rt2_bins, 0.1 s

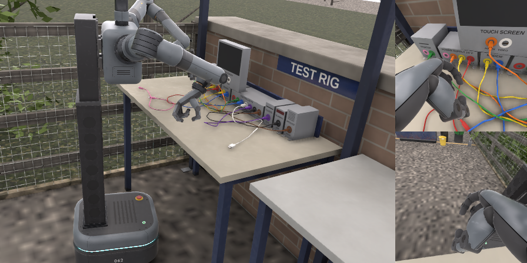R 278 -438 990, 4 -47 -88, -97 19 -15, 18, tips 17 23 108, 26 71 109, 6 44 75, -13 40 67. L 485 232 962, 26 -36 -89, -61 -78 14, 12, tips 17 -26 107, 26 -67 109, 6 -43 75, -13 -40 66. Base. Camera -66 -1764 1568, 26 88 -41, 97 -25 7

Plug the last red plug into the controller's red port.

0 128 128 128 128 128 128 206 128 128 128 128 128 128 128 128 128 128 128 128 128 128 128 128 128 128 222 128 128 128 128 128 128 128 128 128 128 128 128 128 128 127
